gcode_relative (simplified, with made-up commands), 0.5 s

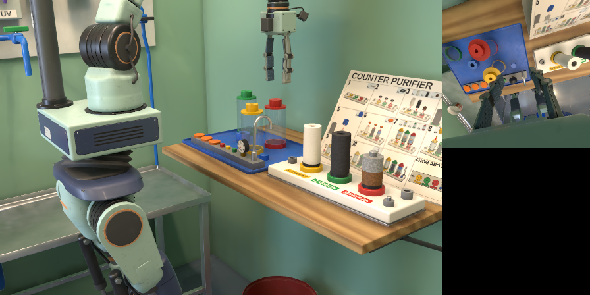R 535 -10 265, -1 -1 -100, 0 -100 1, 63. Base. Camera -385 -1095 479, 52 80 -29, 83 -56 -3

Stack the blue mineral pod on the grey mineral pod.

G91 G1 X13.6 Y114.5 Z-29.0
